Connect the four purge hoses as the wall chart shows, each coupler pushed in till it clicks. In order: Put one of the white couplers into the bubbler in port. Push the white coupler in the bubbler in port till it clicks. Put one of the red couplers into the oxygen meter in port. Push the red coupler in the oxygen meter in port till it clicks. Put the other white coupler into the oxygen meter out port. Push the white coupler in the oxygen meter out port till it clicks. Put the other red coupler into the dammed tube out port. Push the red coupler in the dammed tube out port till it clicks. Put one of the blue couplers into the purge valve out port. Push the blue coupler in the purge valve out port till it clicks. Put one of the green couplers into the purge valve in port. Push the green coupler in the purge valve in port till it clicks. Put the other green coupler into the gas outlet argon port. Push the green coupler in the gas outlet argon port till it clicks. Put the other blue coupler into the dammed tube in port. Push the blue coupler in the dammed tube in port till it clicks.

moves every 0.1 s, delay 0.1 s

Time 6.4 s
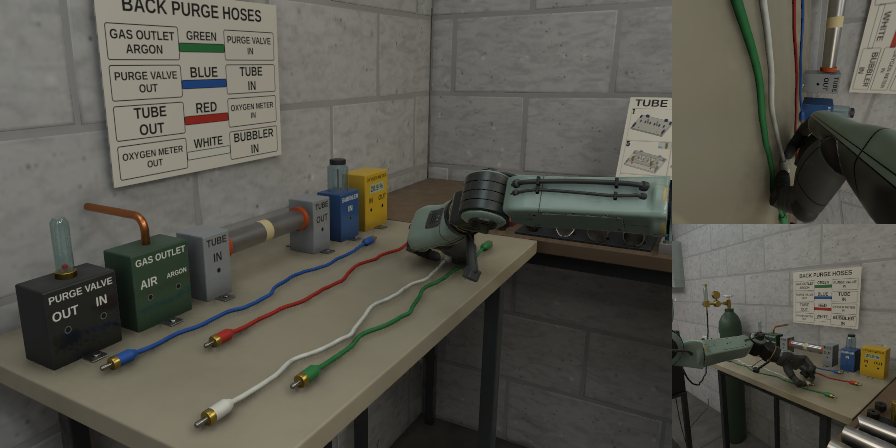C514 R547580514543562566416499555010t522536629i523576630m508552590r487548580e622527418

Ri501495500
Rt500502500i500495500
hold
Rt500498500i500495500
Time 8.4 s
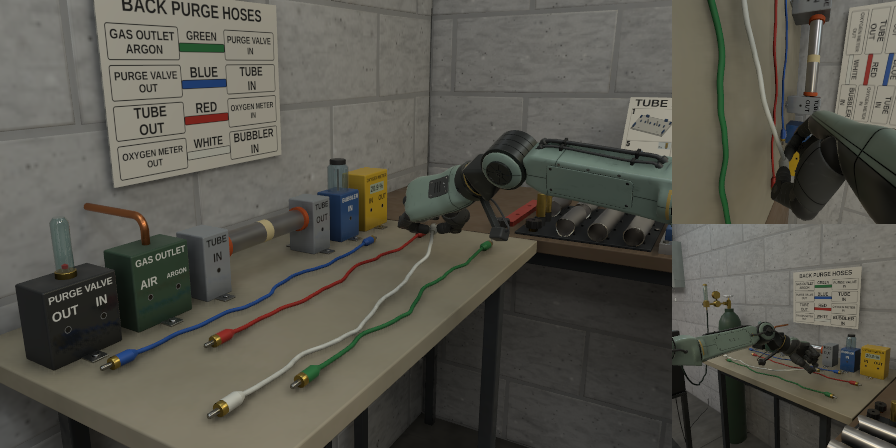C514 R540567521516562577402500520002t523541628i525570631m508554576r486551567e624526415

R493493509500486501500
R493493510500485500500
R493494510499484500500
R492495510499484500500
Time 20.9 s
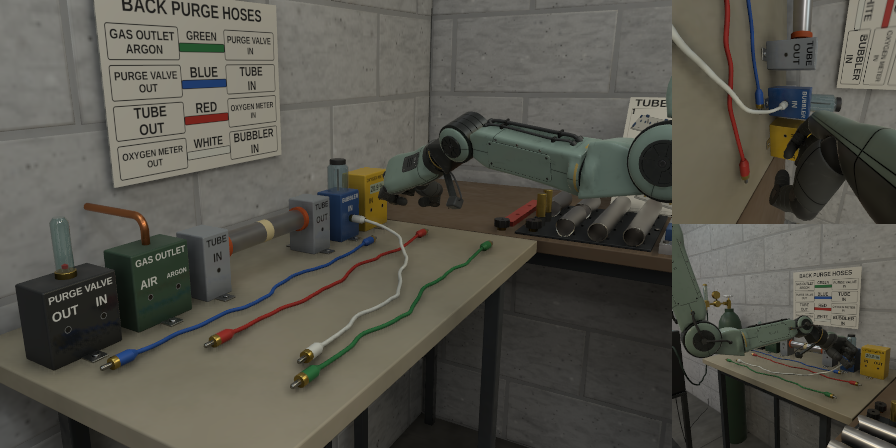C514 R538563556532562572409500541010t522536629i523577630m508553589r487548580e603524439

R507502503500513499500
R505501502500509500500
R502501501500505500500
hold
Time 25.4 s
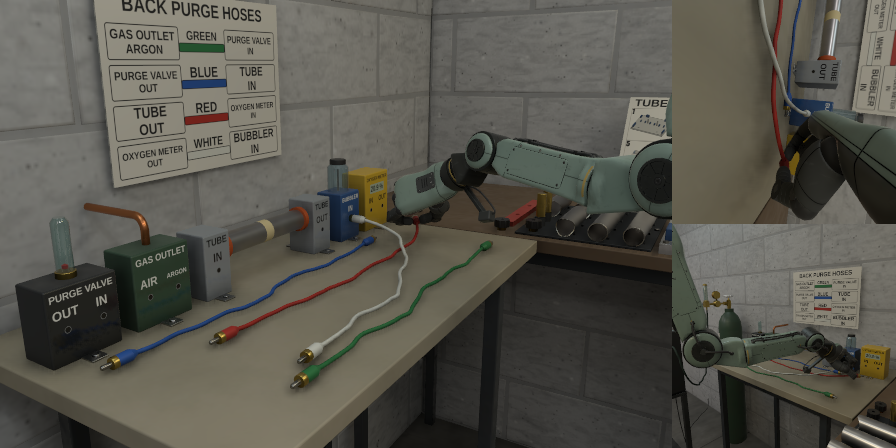C514 R537573558504562579400507500002t522541628i524571630m508554576r487552567e607530441

R499497502500481498500
R498497502500481498500
R497498502500481498500
R497498503500481498500
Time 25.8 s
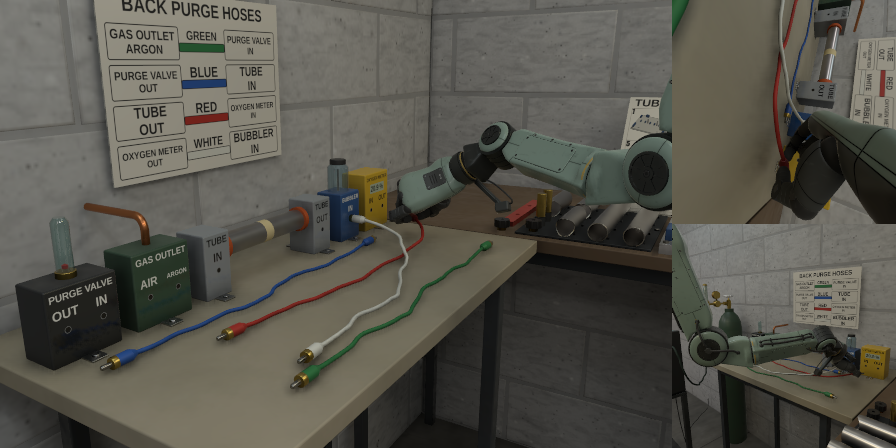C514 R535571559481561577406511469002t522541628i524571630m508554576r487552567e607528449

R497498504500481498500
R497498503500481498500
R497498503500481498500
R495498504500481498500
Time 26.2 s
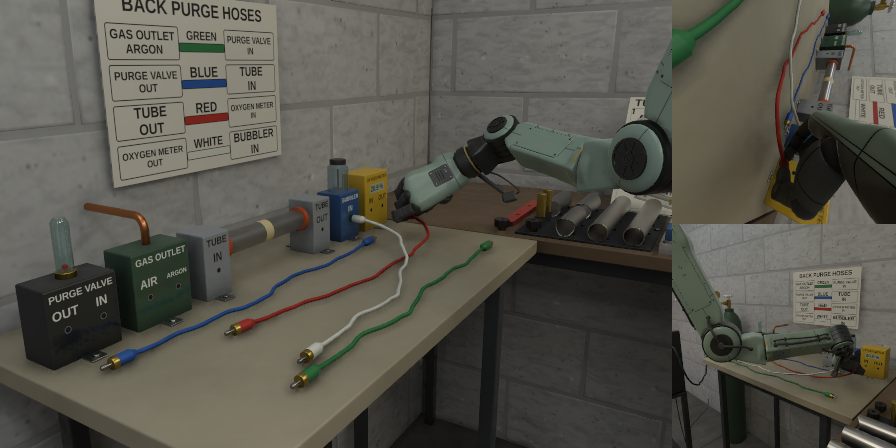C514 R533570560464561571417513446002t522541628i524571630m508554576r487552567e606525457

R494497505500481498500
R493498505501482498500
R491500507501484498500
R489501508500487498500t501511495i502490494
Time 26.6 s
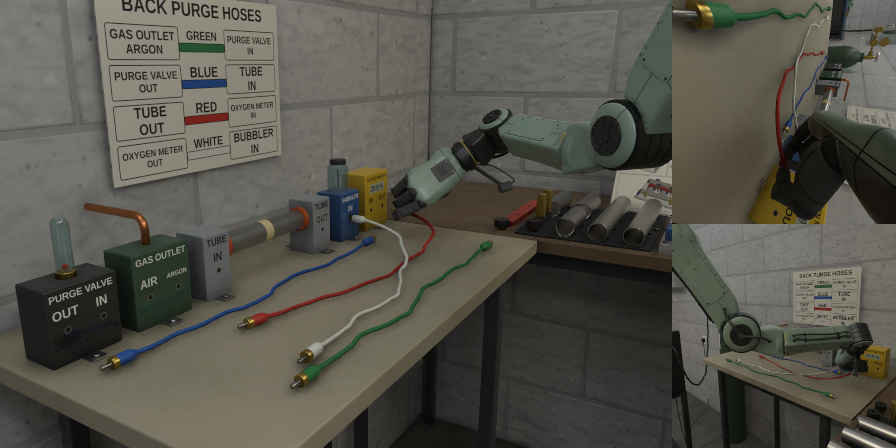C514 R529570561445561558438517423002t522541628i524571630m508554576r487552567e602516474

R486502509500492498500t501512495i502489494
R486503509500497499500t501513494i502488493
R489501507
R494500504
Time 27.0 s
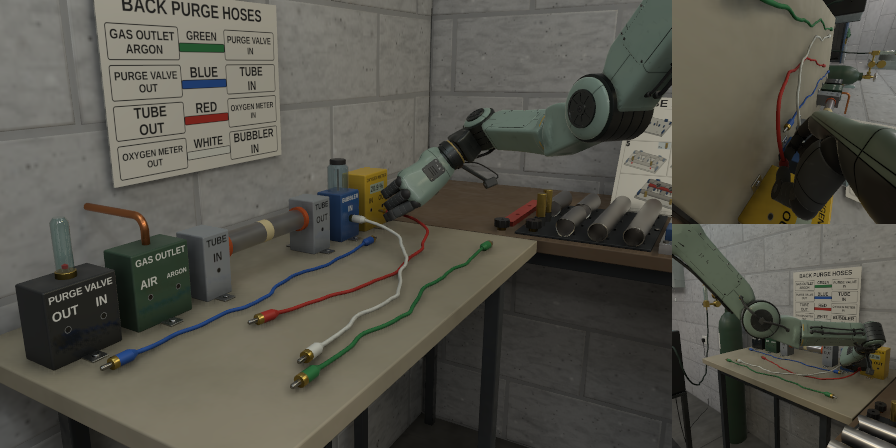C514 R524571565440561552446518418002t522541629i524571630m508554576r487552567e598510482

Rt501511495i502490495
Rt500507497i501493497
Rt500505497i501495497
hold
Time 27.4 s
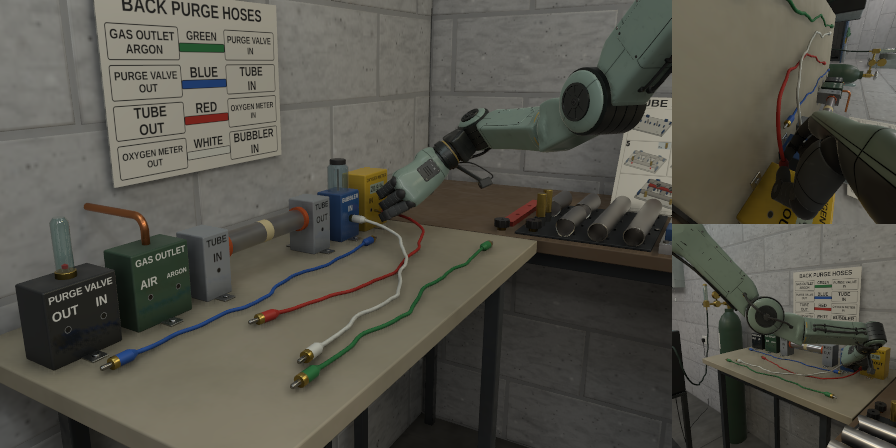C514 R522571566441561552446518418002t522541629i524571630m508554576r487552567e597508483

Rt501505498
R499499501500499500500
R497499502
R495499503
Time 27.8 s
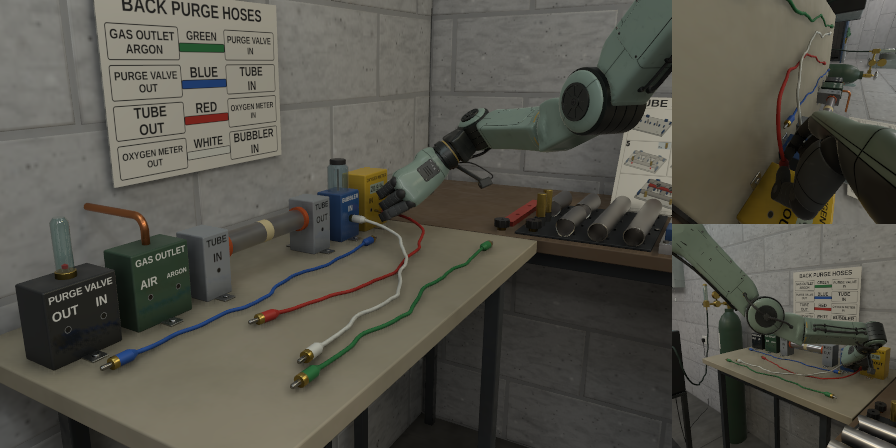C514 R522571566440561552446518417002t523541628i524571630m508554576r487552567e597508484

R494500503
R494499503
R496500503
R497500502
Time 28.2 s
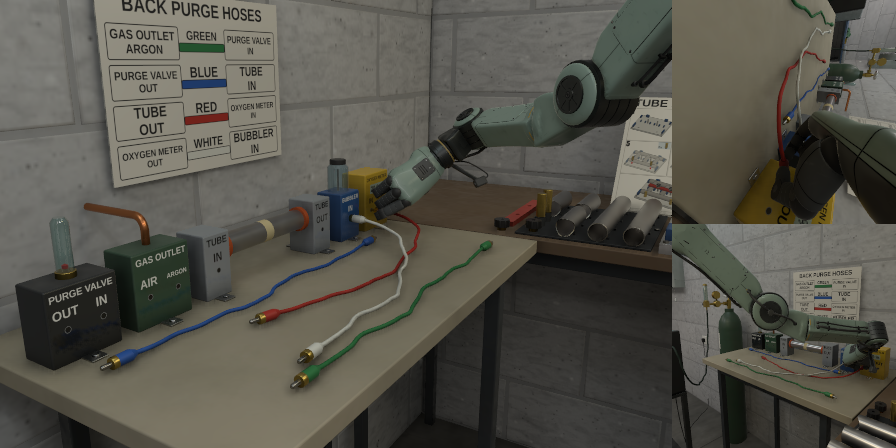C514 R520570567440561552447518417002t523541628i524571630m508554576r487552567e595505486

Rt500506498i501494498
Rt500507497i501493497
R498500501t500509496i502492496
Rt500510495i502490495
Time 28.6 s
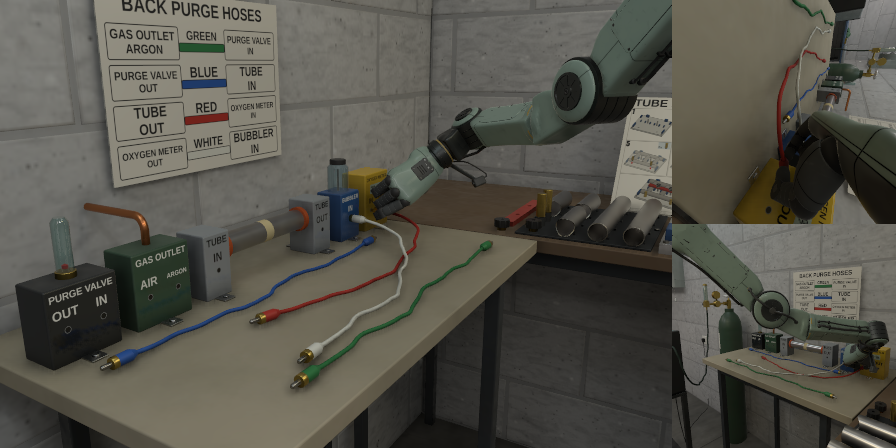C514 R520570568440561552447518417002t523541628i524571630m508554576r487552567e595504487

Rt500512494i502489494
R497500502t500513494i502488494
R496500502
R496499502
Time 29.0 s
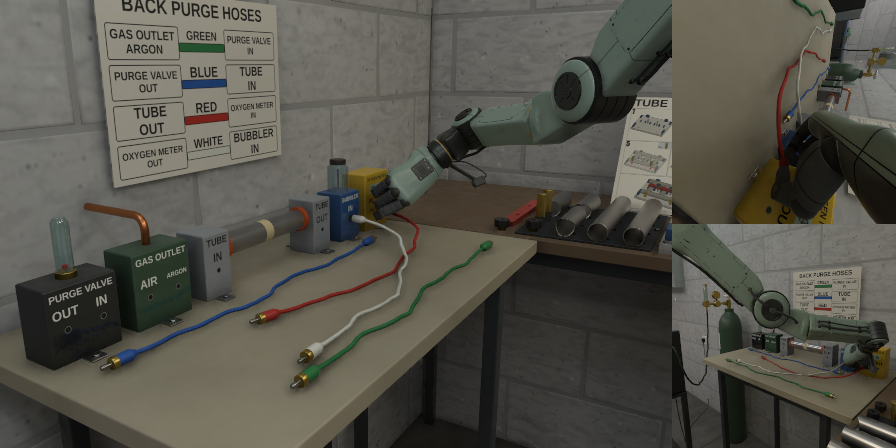C514 R519571568440561552447518417002t523541628i524571630m508554576r487552567e595504487

hold
hold
hold
hold
R498500501
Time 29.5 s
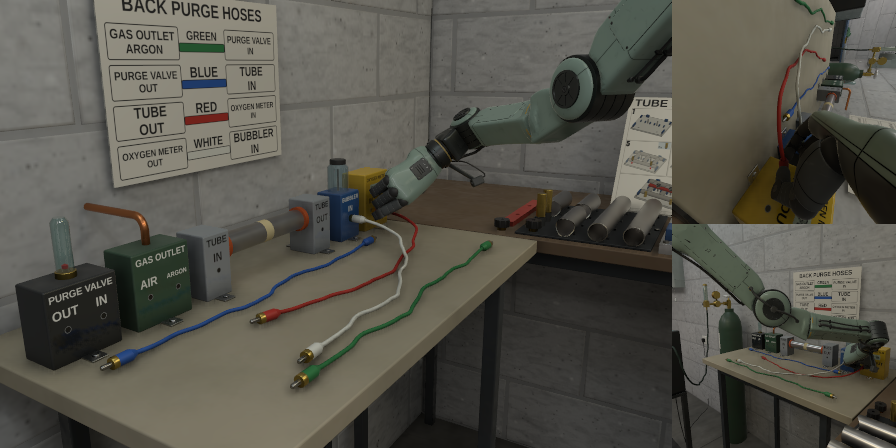C514 R519570568440561552447518417002t523541628i525571630m508554576r487552567e595504487

R497500502
R496500502
R495500503
hold
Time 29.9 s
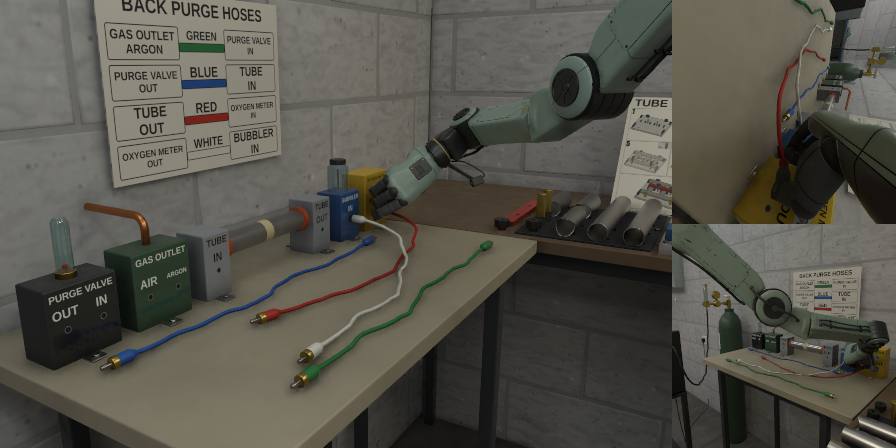C514 R518570568440561552447518417002t523541628i525571630m508554576r487552567e594503488

hold
R497500502
hold
Rt501509496i501491496
R498500501t500503499i500497499
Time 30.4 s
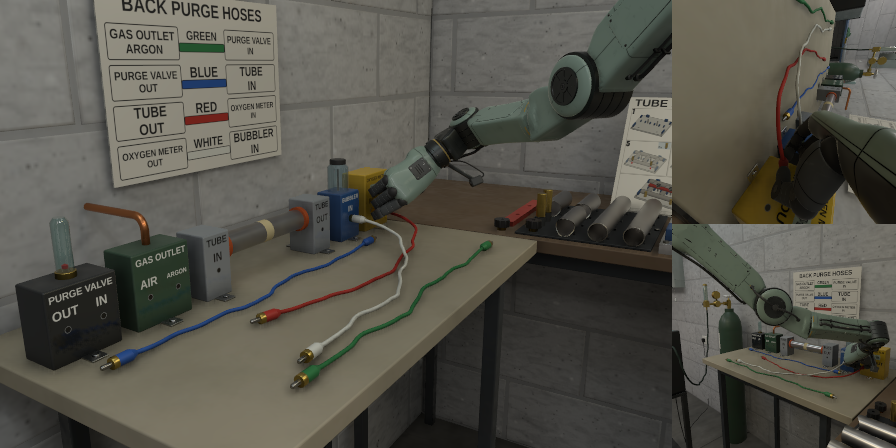C514 R518570569440561552447518417002t523541628i525571630m508554576r487552567e594503488

R499500501t500499500i500501500
R500500500
R502501498t500499500i500501500
R507503495t500499500i500501500
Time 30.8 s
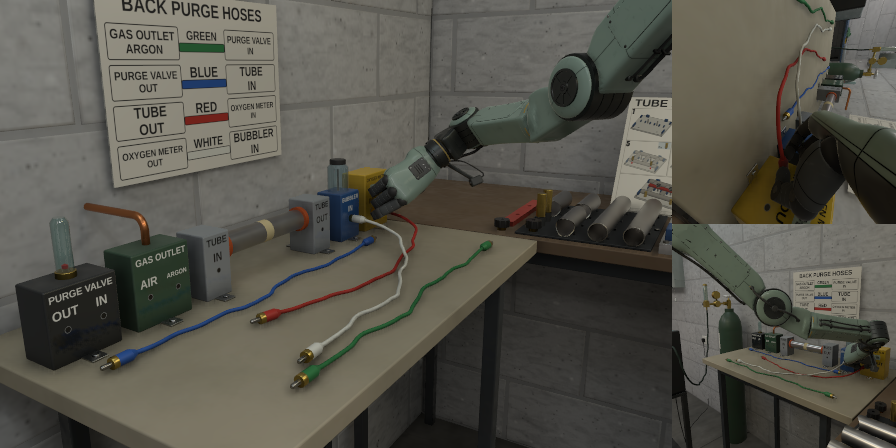C514 R518570569440561552447518417004t523540628i525572630m508554576r487552567e594503488

R510503494500500501500
R509503494500501501500
R507503495m500499505r500498504
R504501497i500501500m500498508r500498506
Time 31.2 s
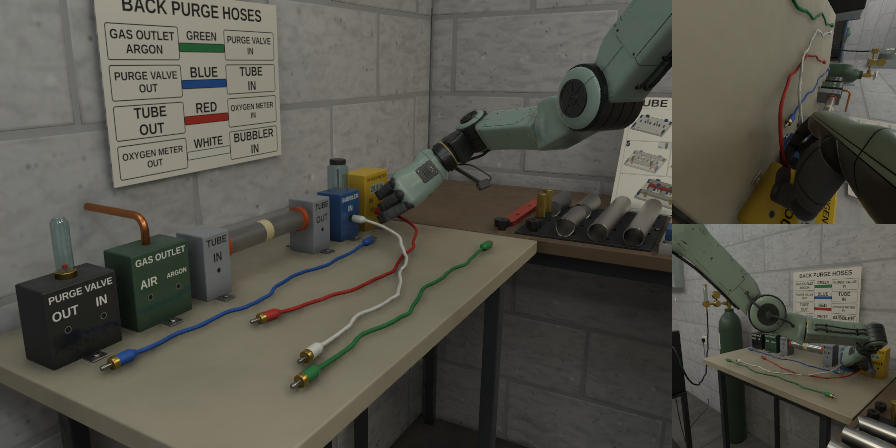C514 R522572566440561552446517418005t523539628i525573630m508553577r487551568e597508484

Ri499501501m500499510r500499507
Rm500500508r500499507
Rm500501505r500499506
Rt500501500i500498500m499500504r500499505
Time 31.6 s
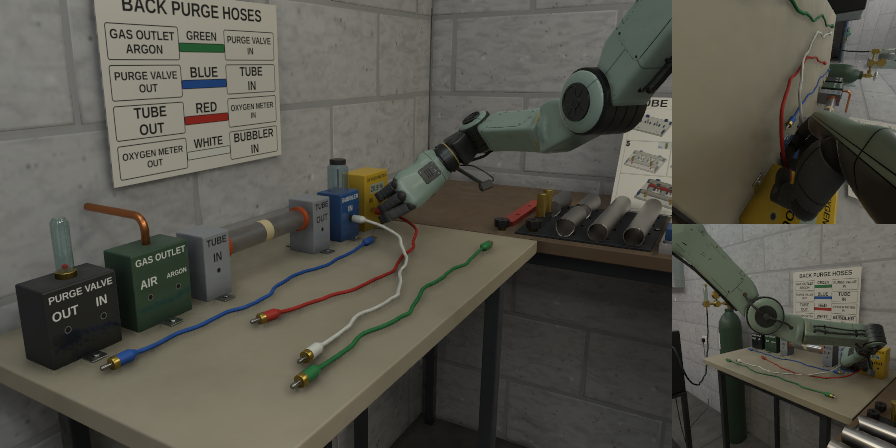C514 R523572566440561552446517418005t523539628i524574631m508552588r487549577e597508483

Rt500505501i501495500
Ri501495500m500500501
Ri501495500
Rt499503500i500495500
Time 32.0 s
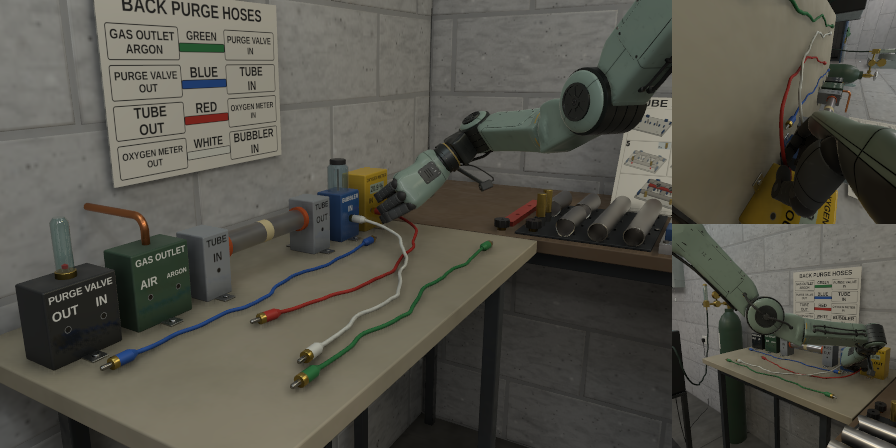C514 R523572566440561552446517418000t523543629i525569631m508552590r487549580e597508483

Rt499503500i500495500
Rt500499500i501495500
Rt500499499i501494499
R499500501t500507496i501494496m500500499r500500499
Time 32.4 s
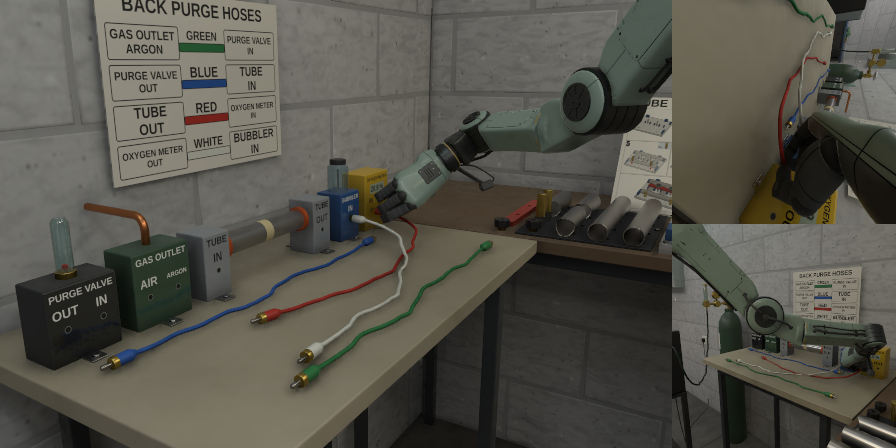C514 R523572566440561552446517418000t523542630i525565632m508552589r487549580e597508483

Rt501513494i502491494m500499496r500500496
hold
Rm500500496r500500496
Rm500500496r500500497
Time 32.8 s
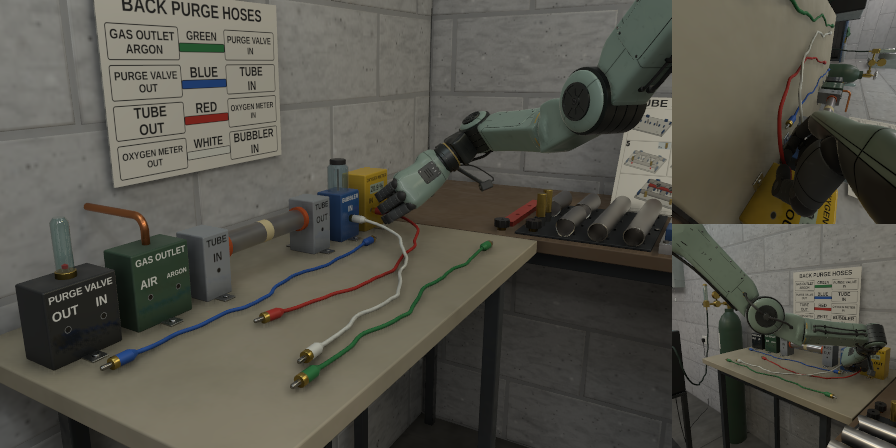C514 R523572566440561552446517418000t523545629i527564631m508552585r487549576e597508483

R499500500i500491495m500500496r500500497
R498500501m500500496r500500497
R496499502t500511494m500500496r500501497
R493498504t501513493i502489493m500500496r500501497
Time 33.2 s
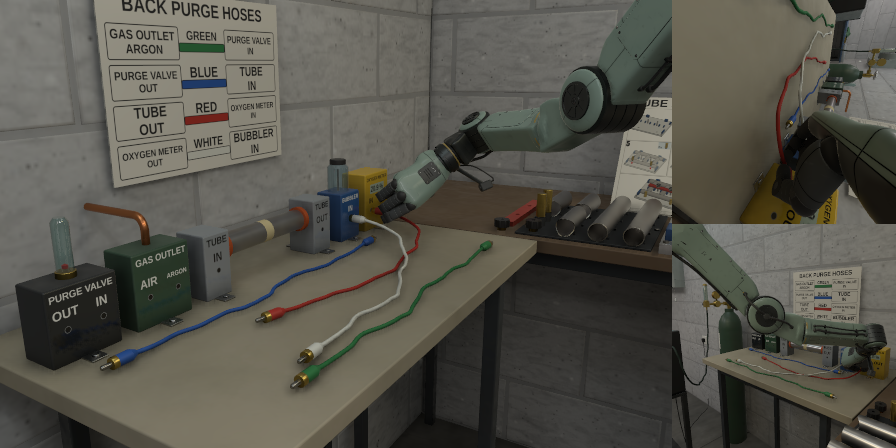C514 R522572566440561552446517418000t523545629i525564630m508552580r487549572e597508484

R491497505t501515492i503487492m500501497r500501497
R490497505t501516492i502486492m500501498r500501497
R490497505t500513495i501489495m500502499r500501498
R490496505t500510497i502492497m500501501r500501501
